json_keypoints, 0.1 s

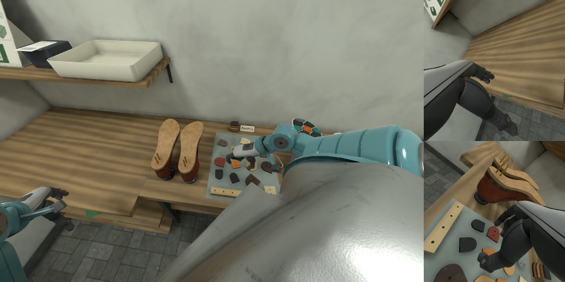R 261 -347 114, 0 0 -100, 88 47 0, 44, tips 15 6 120, 15 88 121, 6 43 74. L 482 183 187, 0 0 -100, -100 0 0, 96, tips 15 12 123, 21 -106 124, 4 -106 125. Base. Head -42 49. Camera 109 -52 628, 48 -44 -76, -67 -74 0
{"right": {"points": [261.2, -347.2, 233.6, 233.1, -361.9, 113.5, 289.7, -331.9, 113.6], "thumb": [15.0, 6.4, 120.1], "index": [15.4, 87.7, 121.5], "middle": [6.1, 43.3, 74.0]}, "left": {"points": [482.2, 183.6, 306.7, 424.2, 183.5, 186.7, 540.2, 183.5, 186.7], "thumb": [15.1, 12.0, 123.1], "index": [21.2, -105.7, 124.2], "middle": [4.1, -106.2, 125.3]}, "base": [0.0, 0.0, 0.000], "head": [-0.739, 0.859]}

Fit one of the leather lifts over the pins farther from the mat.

{"right": {"points": [227.6, -372.1, 200.6, 196.4, -379.3, 80.5, 259.3, -364.3, 80.6], "thumb": [15.1, 6.3, 120.0], "index": [15.4, 87.4, 121.5], "middle": [6.1, 43.2, 73.8]}, "left": {"points": [482.2, 183.5, 306.6, 424.3, 183.5, 186.6, 540.3, 183.5, 186.6]}, "head": [-0.737, 0.859]}
